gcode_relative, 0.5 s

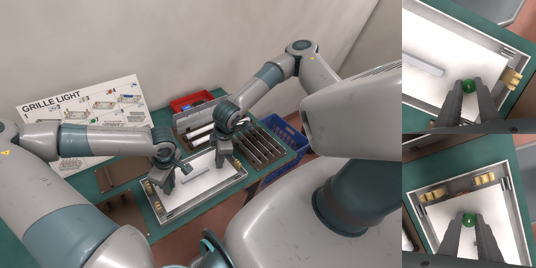R 424 -105 46, 0 0 -100, -91 41 0, 23. L 417 115 46, 0 0 -100, -58 81 0, 23. Base. Camera 54 221 734, 57 -37 -73, -51 -86 3

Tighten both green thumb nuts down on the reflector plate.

T1 G91 G1 X-0.3 Y0.0 Z-0.1 A-0.1 B0.0 C-59.5 S13.1
T2 G91 G1 X-0.1 Y0.3 Z-0.2 A0.0 B0.0 C-59.5 S13.1
